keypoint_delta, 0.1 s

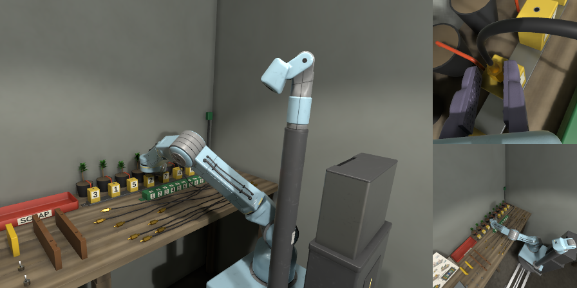R -237 432 1229, 15 45 88, 99 -1 -17, 24. Base. Camera 510, 1 23 97, 100 -5 0

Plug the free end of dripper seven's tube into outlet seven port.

R500500499500500500500500500 B500500500
